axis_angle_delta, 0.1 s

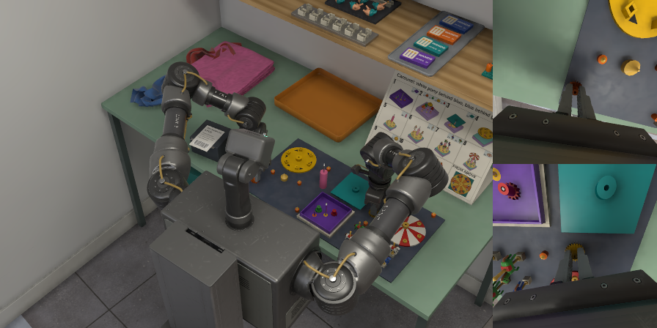R 576 -111 26, 0 0 -100, 98 17 0, 11. L 469 291 27, 0 0 -100, 0 -100 0, 11. Base. Camera -653 -635 1566, 53 46 -71, 61 -79 -5

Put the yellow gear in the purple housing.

right position: -0.1 0.0 0.5; rotation: 0.42 -0.89 0.15 0.1; gripper: 0.8
left rotation: -0.60 -0.74 -0.31 0.1; gripper: 0.7
base: 0.0 0.0 0.0
